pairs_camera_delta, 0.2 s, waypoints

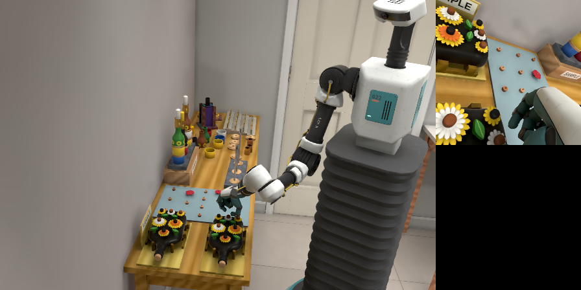R 41 255 1502, -3 90 44, -73 -32 60, 11, tips 17 29 107, 18 65 108, 6 43 74, -10 40 66, -21 39 59. Base. Camera 977, 4 -89 -45

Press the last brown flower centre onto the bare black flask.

position x=+14 y=-18 z=+4 rotation rx=+0.5 ry=-0.2 rz=+0.2 grip=+16 thumb thumb_x=-1 thumb_y=-9 thumb_z=+0 index index_x=-1 index_y=+9 index_z=-1 middle middle_x=+0 middle_y=+1 middle_z=-1 ring ring_x=+0 ring_y=+0 ring_z=+0 little little_x=+0 little_y=+0 little_z=-1 | base forward=-1 left=+0 turn_left=+0.0
